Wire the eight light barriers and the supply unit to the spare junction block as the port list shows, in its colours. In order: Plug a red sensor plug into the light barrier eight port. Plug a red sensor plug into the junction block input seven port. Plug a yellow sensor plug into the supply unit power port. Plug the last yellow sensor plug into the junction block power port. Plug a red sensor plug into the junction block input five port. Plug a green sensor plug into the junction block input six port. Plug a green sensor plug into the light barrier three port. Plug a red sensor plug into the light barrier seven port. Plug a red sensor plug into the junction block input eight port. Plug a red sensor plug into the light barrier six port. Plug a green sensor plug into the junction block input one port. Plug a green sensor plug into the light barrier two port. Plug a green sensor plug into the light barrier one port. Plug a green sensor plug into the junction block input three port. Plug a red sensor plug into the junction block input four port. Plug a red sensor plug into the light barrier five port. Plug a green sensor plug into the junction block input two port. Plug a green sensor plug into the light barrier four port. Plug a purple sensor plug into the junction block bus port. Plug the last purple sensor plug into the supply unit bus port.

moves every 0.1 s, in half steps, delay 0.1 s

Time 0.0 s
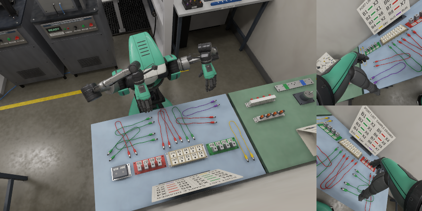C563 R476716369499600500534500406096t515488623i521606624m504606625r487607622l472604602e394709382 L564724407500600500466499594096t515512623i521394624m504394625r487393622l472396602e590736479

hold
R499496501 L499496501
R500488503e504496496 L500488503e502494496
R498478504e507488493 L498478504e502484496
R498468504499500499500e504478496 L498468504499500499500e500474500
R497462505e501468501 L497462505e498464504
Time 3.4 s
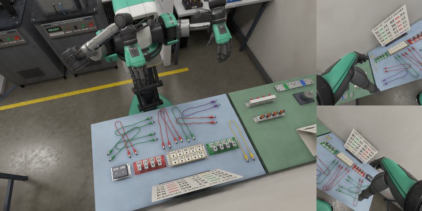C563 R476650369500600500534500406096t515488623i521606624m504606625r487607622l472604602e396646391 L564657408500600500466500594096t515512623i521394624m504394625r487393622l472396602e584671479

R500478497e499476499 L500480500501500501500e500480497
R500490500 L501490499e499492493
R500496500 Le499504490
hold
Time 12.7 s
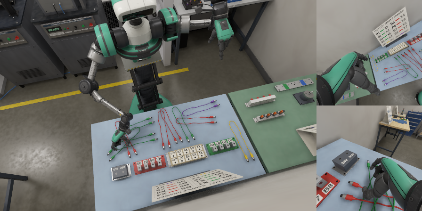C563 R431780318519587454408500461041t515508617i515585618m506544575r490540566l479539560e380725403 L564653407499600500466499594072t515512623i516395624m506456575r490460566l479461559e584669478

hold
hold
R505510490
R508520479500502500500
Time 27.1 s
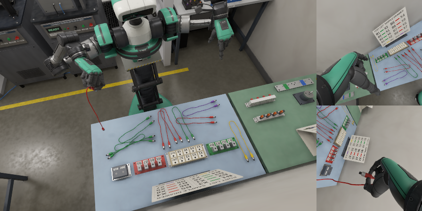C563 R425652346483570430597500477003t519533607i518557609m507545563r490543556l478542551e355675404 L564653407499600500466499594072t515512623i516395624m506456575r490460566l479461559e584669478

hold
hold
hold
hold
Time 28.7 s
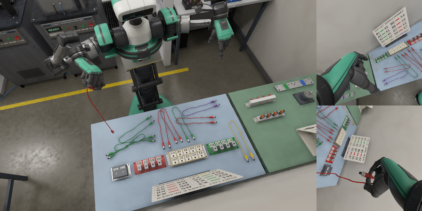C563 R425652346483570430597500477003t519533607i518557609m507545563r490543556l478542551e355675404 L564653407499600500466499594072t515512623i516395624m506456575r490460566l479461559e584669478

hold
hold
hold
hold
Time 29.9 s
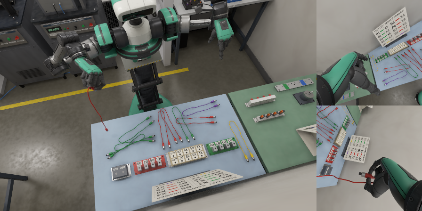C563 R425652346483570430597500477003t517533606i519557609m507545563r490543556l478542551e355675404 L564653407499600500466499594072t515512623i516395624m506456575r490460566l479461559e584669478

hold
hold
hold
hold
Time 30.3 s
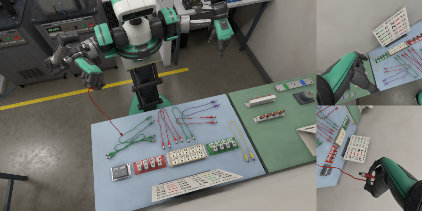C563 R425652346483570430597500477003t517533606i519557609m507545563r490543556l478542551e355675404 L564653407499600500466499594072t515512623i516395624m506456575r490460566l479461559e584669478

hold
hold
hold
hold
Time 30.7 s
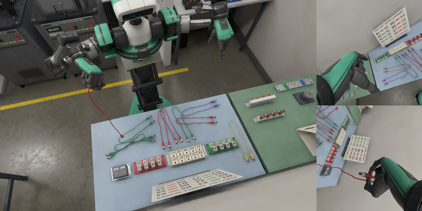C563 R425652346483570430597500477003t517533606i519557609m507545563r490543556l478542551e355675404 L564653407499600500466499594072t515512623i516395624m506456575r490460566l479461559e584669478

hold
hold
hold
hold
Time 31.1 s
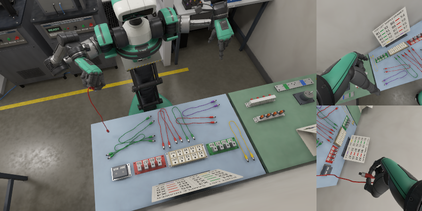C563 R425652346483570430597500477003t517533606i519557609m507545563r490543556l478542551e355675404 L564653407499600500466499594072t515512623i516395624m506456575r490460566l479461559e584669478

hold
hold
hold
hold
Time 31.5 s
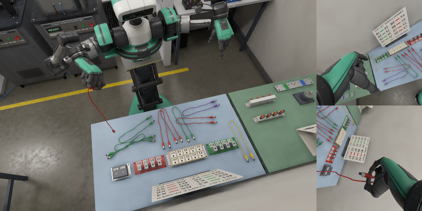C563 R425652346483570430597500477003t517533606i519557609m507545563r490543556l478542551e355675404 L564653407499600500466499594072t515512623i516395624m506456575r490460566l479461559e584669478

Rt502506498
hold
hold
R494504500 L495508491502504496500e500496503
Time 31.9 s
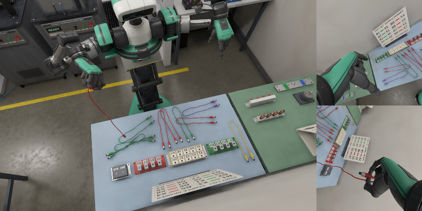C563 R425652346483570430597500477003t519533607i519557608m507545563r490543556l478542551e355675404 L564653407499600500466499594072t515512623i516395624m506456575r490460566l479461559e584669478

R485510498499500501500 L487518479502510490500t500497501i499507502e499494499
R468522497497500500500 L474534462504520483500t500492501i499513501e498500489
R454532493497500500500 L462550445504528478500t500489501i500515498
R445544493497498500500 L451566431504536472500t500488501i500511495
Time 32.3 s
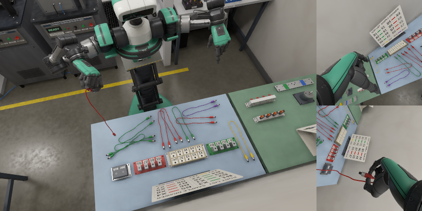C563 R419656346483569429597500477003t519533607i519557608m507545563r490543556l478542551e348677412 L560660400510599502478500598057t515504624i515408625m506456575r490460566l479461559e584668476

R444552491 L445574420503540468500t500490497i500510487
R455568489503496500500t500508496 L442580417501542465500t500490491i501512485
R472580487507496499500t500507496i500493496 L442580417498542464500t500488484i501511489
R497594479511498498500 L444582416495542464500t500490485i501510495
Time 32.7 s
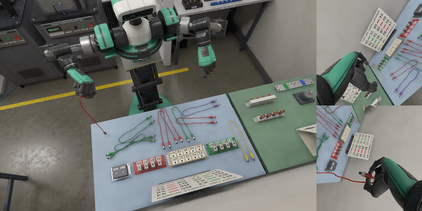C563 R410670343485570430598501479003t518533607i519557608m507545563r490543556l478542551e340673430 L549676383534594498507500600035t516490616i516424609m506456575r490460566l479461559e581673465

R517602468513498496500 L445582415493542466500t501489491i501509499
R537602454513496496500 L445582415491542465500t501489496i501506499
R548598443511496498500t501508496i502491495 L444582416488544465500t501492499i500501499e481530461
R554594438509498498500t501509496i502490495e530540425 L442582417485544468500t500500499i501504499m500500499e482530468
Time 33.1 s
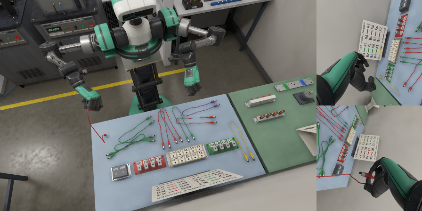C563 R416691335487576436598500481003t518533607i518557608m507545563r490543556l478542551e341676425 L539692365553582480537499593018t517477607i517432607m506456575r490460566l479461559e577678455

R557590435507498499500t501511495i502489494e535542425 L445582418483544469500t500504500i500501500m500500499
R562584434t501512494i502488493e542538427 L445576418479544471500t501500500m500501500
R565586434500496500500t501513493i503487492e549546429 L445582420477544472500t501496500m500500501
R566584433497496500500t501514493i503486492e552554438 L445584420475544475500
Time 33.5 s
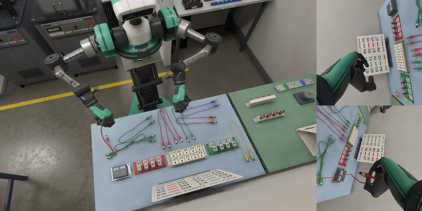C563 R428710322489579439598501483002t518533606i518557608m507545563r490543556l478542551e350685410 L527708347559566453563499578017t517477607i517433607m506457574r490460566l479461559e572686448

R566582433494496500500e556550442 L446582419472544474500t500497499i501503499m500500499
R567580434490498501500e561548448 L445580418470544476500t500494497i501508497m500500497r500500497l500500497
R569582436489498502500e565550453 L445584420470544479500t500499500i500499500m499500500r499500500l501500500
R570582437486498502500 L446580419468544483500m500500501r500500501l500500501
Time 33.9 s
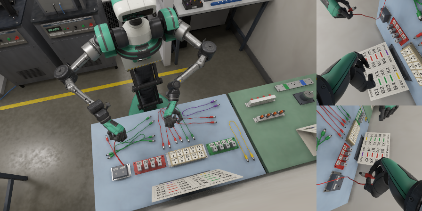C563 R442727308490576436599501485002t518534606i518557608m507545563r490543556l478542551e363695398 L515724329550545426583500555010t517472605i518437606m506457573r490460564l479461558e565696442

R569584439483498502500 L448582421468544485500
R564588440480496502500 L453574429470540487500
R557592444477496502500 L459564440474534489500
R544600447473498503500 L473548457481524493500
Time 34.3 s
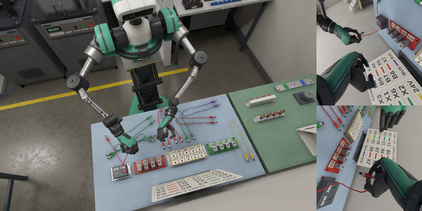C563 R455746295490567427599501487002t518534606i518557608m507545563r490543556l478542551e377706392 L505738313530524408595500531014t517473606i517432607m506457574r490460566l478461560e552710437

R532602452471498504500 L484532474486516496500
R522600459473498503500 L495514488
R516588467474498501500
R508566476480498502500 L503498500500500500500
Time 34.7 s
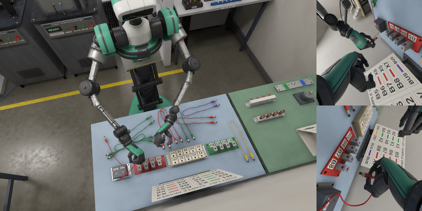C563 R461766286490553416599500489002t518534606i518557608m507545563r490543556l478542551e391716392 L502742309523517404597500524014t517473606i517432607m506457574r490460566l478461560e546716437

R505542485486498502500
R502518493 L500500500
Rt501510495i502490494
Rt500506497i501493497
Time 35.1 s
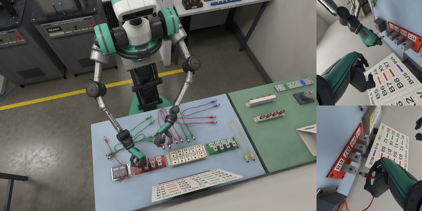C563 R461771284491547412599500490002t518533606i518557608m507545563r490543556l478542551e396720393 L502742309523518404597500524014t517473606i517432607m506457574r490460566l478461560e546716436

hold
hold
Ri502492496
R500498497
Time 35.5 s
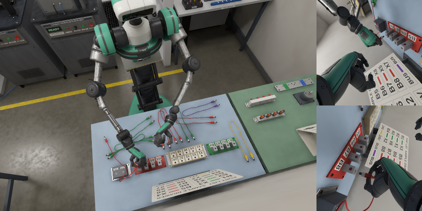C563 R461771284491547412599500490003t518533606i518558609m507545563r490543556l478542551e396720393 L502742309523518404597500524014t517473606i517432607m506457574r490460566l478461560e546716436

hold
hold
hold
R501504501499500499500
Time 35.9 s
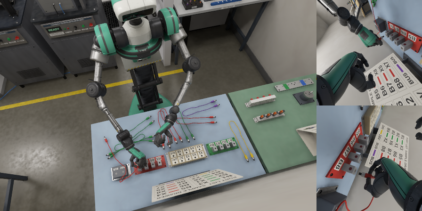C563 R461771284491547412599500490003t518534606i519558609m507545563r490543556l478542551e396719393 L502742309523518404597500524014t517473606i517432607m506457574r490460566l478461560e546716436

R500512503499500496500
R500514503500500494500
R500512500500500494500
R500508500499500496500
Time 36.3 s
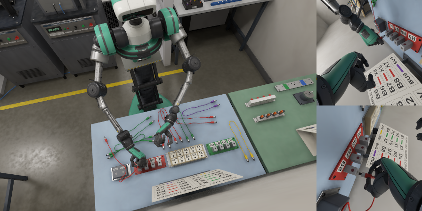C563 R461774284492548412599497490003t518534606i519558609m507545563r490543556l478542551e397720393 L502742309523518404597500524014t517473606i517432607m506457574r490460566l478461560e546716436

R500508500
R500508500
R500506500
R499510501
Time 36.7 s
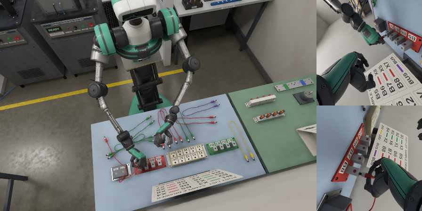C563 R462775284493547412599496490002t518534606i519558609m507545563r490543556l478542551e398721393 L502742309523518404597500524014t517473606i517432607m506457574r490460566l478461560e546716436

R497514503
Rt502507497i501490494
Rt502508496i501489493
Rt503510496i502488493
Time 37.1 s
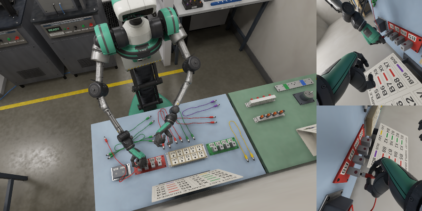C563 R462776285493547412599496490002t517534606i518557609m507545563r490543556l478542551e398721393 L502742309523517404597500524014t517473606i517432607m506457574r490460566l478461560e546716436

Rt503511495i503487493
Rt503512494i503486492
Rt502513494i502486491
hold
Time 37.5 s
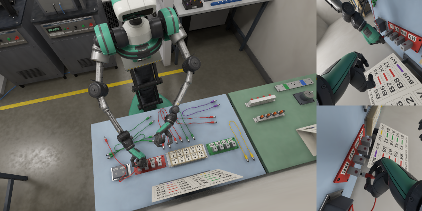C563 R462776285493547412599496490002t517534606i518557608m507545563r490543556l478542551e398721393 L502742309523517404597500524014t517473606i517432607m506457574r490460566l478461560e546716436

hold
hold
hold
R497510500t503516492i504484490
R497518500t504521488i505480486
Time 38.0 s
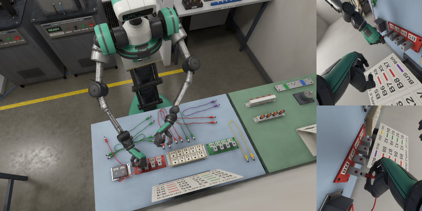C563 R462776285493547412599496490002t517534606i518557608m507545563r490543556l478542551e398721393 L502742309523517404597500524014t517473606i517432607m506457574r490460566l478461560e546716436

R497528500i505479485
R496534498t505521488
R494532500
R494522500
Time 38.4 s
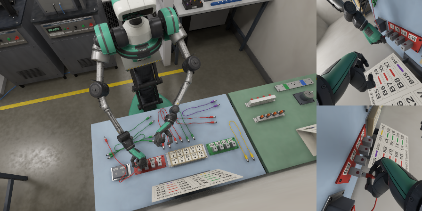C563 R462778284493546412599495490001t516534605i519557607m507545563r490543556l478542551e401721393 L502742310523517404597500524014t517473606i517432607m506457574r490460566l478461560e546716437

R497512503t504521487
R497502503
R499498501
R500494503
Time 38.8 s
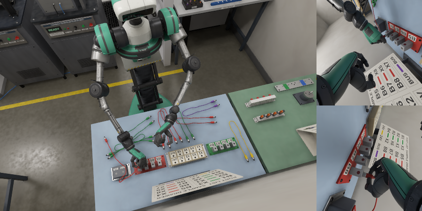C563 R462778284493547412599496490001t516534606i518557608m507545563r490543556l478542551e399721393 L502742309523518404597500524014t517473606i517432607m506457574r490460566l478461560e546716436

R500492503
Rt503518490i504482489
Rt502517490
Rt502519488i504480487
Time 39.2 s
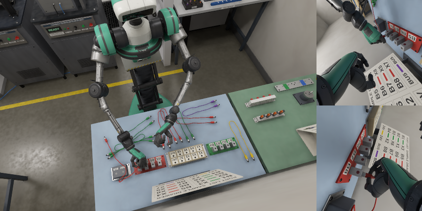C563 R461777285493547412599496490002t517534606i518557608m507545563r490543556l478542551e399722394 L502742309523518404597500524014t517473606i517432607m506457574r490460566l478461560e546716436

Rt503521486i505478485
hold
Rt502517490i504483489
R501496501500500503500t500506497i501494497
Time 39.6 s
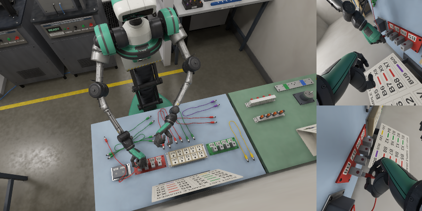C563 R461777285493547412599496490001t518534606i519557608m507545563r490543556l478542551e399722394 L502742309523518404597500524014t517473606i517432607m506457574r490460566l478461560e546716436

R501498501500500506500t500499500i501500500
R501498501501500507500i500501500
Rt500498500i500501500
Rt500498499i500502499
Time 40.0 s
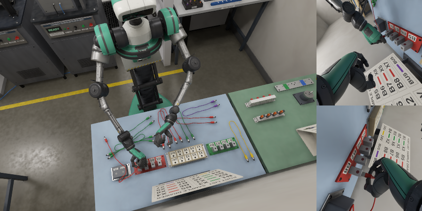C563 R462777285491547412599500490004t518532607i519559609m507545563r490543556l478542551e399721393 L502742309523518404597500524014t517473606i517432607m506457574r490460566l478461560e546716436

R499496501t499495499i499506499m500500502r500499501l500499501
R499486501t499491500i499509499m500499506r500499502l501497503
R500474503501500501500t499494500i499507499m500498507r500500505l501497504
R501456510506500500500t500499500m499499507r500499504l501499505
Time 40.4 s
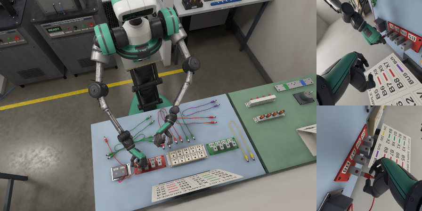C563 R462775285491547412599500490015t517525606i518566608m507544567r490542557l478540553e397721393 L502742309523518404597500524014t517473606i517432607m506457574r490460566l478461560e546716436

R502440520510500499500i499500500m499500506r500499507l500500504
R503428540517500498500t500502500i500499500
R508424563523500498500r500499504l500500502
R510436580527500497500l501500502
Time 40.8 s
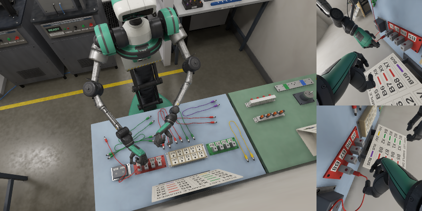C563 R462763291491555417599500490014t517526606i517568608m506543573r490541565l478539557e386716394 L502742309523518404597500524014t517473606i517432607m506457574r490460566l478461560e546716436

R511452587526500496500r500500501
R509470573520500498500
R506484551513500499500
R503496524508500500500
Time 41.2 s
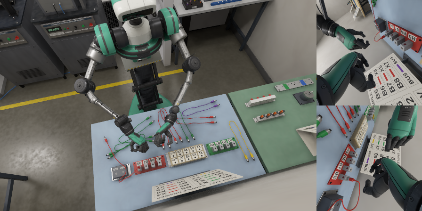C563 R464754307492566426599500490014t517526606i517567608m506543574r490540566l479539559e378713396 L502742309523517404597500524014t517473606i517432607m506457574r490460566l478461560e546716436

hold
hold
hold
B500500499
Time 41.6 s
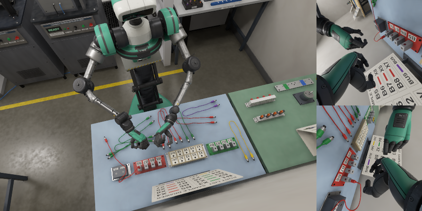C563 R464754308492568428599501490014t517526606i517567608m506543574r490540566l479539559e378713396 L502742309523518404597500524014t517473606i517432607m506457574r490460566l478461560e546716436

B503496493
B508490480
B514482465
B518475452
